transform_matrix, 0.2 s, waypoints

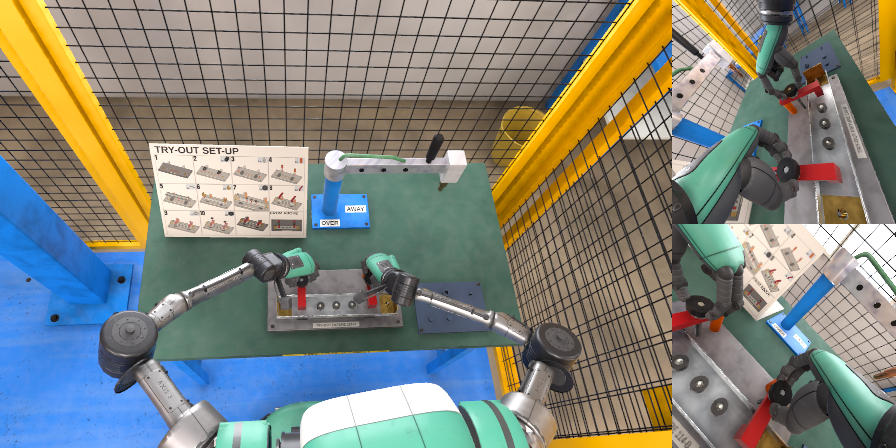R 468 -93 110, -1 0 -100, 97 25 0, 29, tips 16 26 124, 24 70 125, 5 70 125, -10 43 56, -22 42 51. L 468 98 113, 0 0 -100, -43 90 0, 29, tips 16 -25 124, 24 -69 126, 7 -70 125, -10 -42 56, -22 -42 51. Base. Camera 35 126 1336, 44 -10 -89, -5 -100 8
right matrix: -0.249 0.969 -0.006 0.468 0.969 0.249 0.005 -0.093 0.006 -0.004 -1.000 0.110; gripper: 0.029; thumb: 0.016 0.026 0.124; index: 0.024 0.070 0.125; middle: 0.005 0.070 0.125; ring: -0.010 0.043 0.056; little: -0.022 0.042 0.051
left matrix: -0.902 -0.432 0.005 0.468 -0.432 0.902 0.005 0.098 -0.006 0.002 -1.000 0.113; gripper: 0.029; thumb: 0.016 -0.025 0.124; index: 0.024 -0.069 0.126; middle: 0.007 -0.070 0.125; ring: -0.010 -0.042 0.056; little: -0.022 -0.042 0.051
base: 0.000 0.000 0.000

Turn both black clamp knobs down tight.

right matrix: 0.458 0.889 -0.008 0.468 0.889 -0.458 -0.003 -0.095 -0.007 -0.006 -1.000 0.110; gripper: 0.015; thumb: 0.018 0.055 0.113; index: 0.021 0.053 0.120; middle: 0.005 0.054 0.118
left matrix: -0.968 0.250 0.004 0.470 0.250 0.968 -0.001 0.098 -0.005 0.000 -1.000 0.112; gripper: 0.015; thumb: 0.019 -0.057 0.112; index: 0.021 -0.051 0.120; middle: 0.006 -0.053 0.119; ring: -0.010 -0.043 0.056; little: -0.021 -0.042 0.052
